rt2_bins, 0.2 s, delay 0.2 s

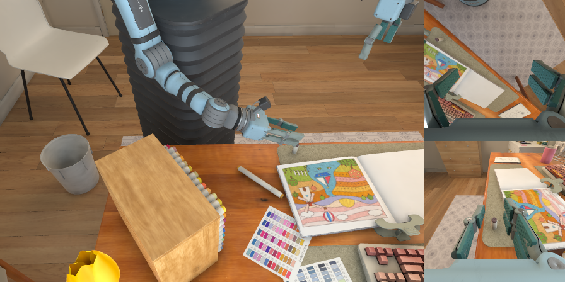R 503 -42 89, 67 66 -34, 71 -71 0, 36. L 552 212 263, 0 0 -100, 0 100 0, 120. Camera 721 -607 676, -46 49 -74, 73 69 1

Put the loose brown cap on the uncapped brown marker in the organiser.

0 130 130 119 128 128 128 179 128 128 128 128 128 128 0
